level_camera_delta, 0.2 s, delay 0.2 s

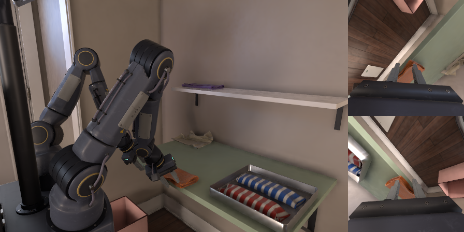R -11 450 805, 42 83 36, -89 46 -2, 35. L -152 450 966, 42 83 36, 15 -46 88, 35. Base. Camera 489, 0 22 98, 100 1 0

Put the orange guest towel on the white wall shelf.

R492496501496482485507 L499497493516518502507 B500500500
